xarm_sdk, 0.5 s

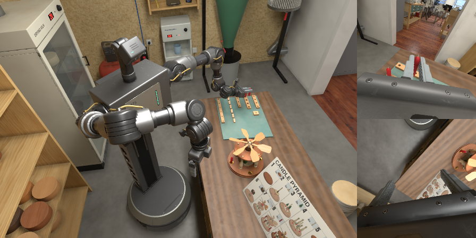R 520 -45 421, 0 0 -100, -26 97 0, 110. L 275 818 159, 43 87 -24, 90 -44 0, 13. Base. Camera 867 -446 1219, -53 47 -71, 72 69 -8
right.set_servo_cartesian([519.8, -44.6, 421.4, 180.0, 0.0, -165.2])
right.set_gripper_position(850)
left.set_servo_cartesian([275.4, 817.9, 158.6, -179.3, -76.2, 63.2])
left.set_gripper_position(97)
base.move(0.0, 0.0, 0.0)

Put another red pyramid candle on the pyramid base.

right.set_servo_cartesian([520.1, -44.4, 421.3, 180.0, 0.0, -165.2])
left.set_servo_cartesian([369.6, 719.0, 168.6, -179.3, -76.9, 28.4])
left.set_gripper_position(3)
base.move(0.0, 0.1, 0.0)
